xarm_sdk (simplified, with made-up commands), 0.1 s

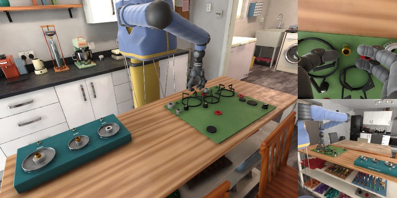R 534 25 59, 0 -1 -100, 1 100 -1, 35, tips 0 -29 159, 15 28 160, -15 28 160. Base. Camera 1282 -837 584, -76 46 -47, 55 83 -7
arm.set_servo_cartesian([533.9, 24.6, 59.3, -179.3, -0.3, 179.5])
arm.set_gripper_position(193)
arm.move_thumb(0.0, -29.4, 158.8)
arm.move_index(15.2, 27.8, 160.0)
arm.move_middle(-15.2, 27.6, 160.3)
base.move(0.0, 0.0, 0.0)

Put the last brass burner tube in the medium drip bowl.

arm.set_servo_cartesian([534.1, 24.3, 52.2, -179.6, -0.1, 179.6])
arm.set_gripper_position(194)
arm.move_thumb(0.0, -29.3, 158.8)
arm.move_index(15.2, 28.1, 159.8)
arm.move_middle(-15.2, 27.2, 160.1)
